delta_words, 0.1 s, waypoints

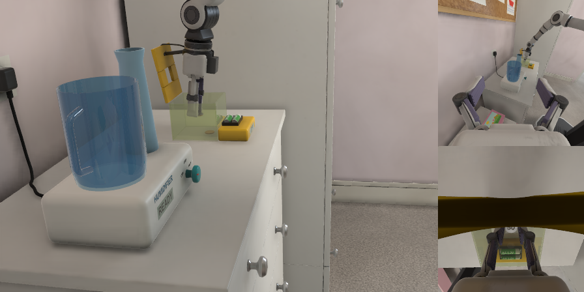R -75 279 1067, -13 99 3, 21 0 98, 26. L -152 -32 244, -15 8 99, 99 -4 16, 96. Camera 1143, -2 33 94, 100 6 0

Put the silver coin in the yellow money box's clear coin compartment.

R right 1 down 36 tipaway 0 close 1 L right 0 tipaway 0
